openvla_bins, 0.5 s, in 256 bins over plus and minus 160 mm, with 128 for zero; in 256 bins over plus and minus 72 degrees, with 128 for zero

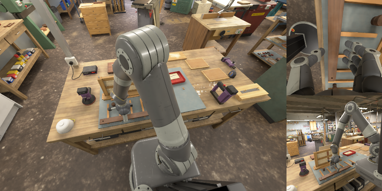R -139 149 846, -1 56 83, -20 -81 54, 59, tips 0 -42 176, 30 40 178, 0 40 178, -30 40 178. Base. Head -11 53. Camera 847, 0 -60 -80

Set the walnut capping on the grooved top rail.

128 140 144 128 128 128 99 128 128 128 128 128 128 128 128 128 128 128 128 128 128 128 128 128
